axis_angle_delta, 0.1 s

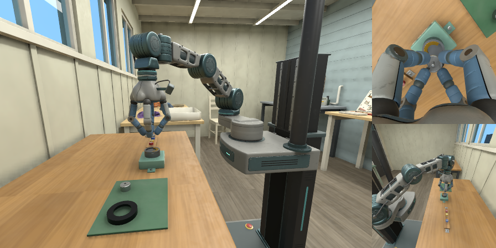R 470 164 116, 0 0 -100, 100 0 0, 24, tips 0 -22 155, 23 0 157, 0 21 156, -23 0 157. Base. Camera 409 724 250, -10 -97 -20, -99 10 -1

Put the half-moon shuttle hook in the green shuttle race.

position: 0.1 0.1 -0.8; rotation: 0.06 -1.00 0.00 2.1; gripper: 2.1; thumb: 0.0 0.0 0.0; index: -0.5 0.0 -0.2; middle: 0.0 -0.3 -0.2; ring: 0.5 0.0 -0.2
base: 0.0 0.0 0.0
